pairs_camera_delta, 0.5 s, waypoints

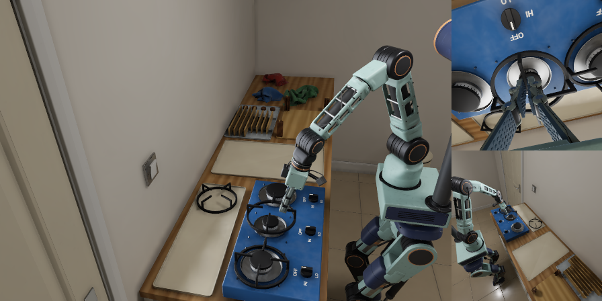R 208 198 1317, -20 81 56, -25 50 -83, 5. Base. Camera 1886, -5 -86 -51

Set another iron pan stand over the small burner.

position x=-1 y=+15 z=+9 rotation rx=+0.1 ry=-0.3 rz=+0.3 grip=-4 | base forward=+0 left=+1 turn_left=+0.0
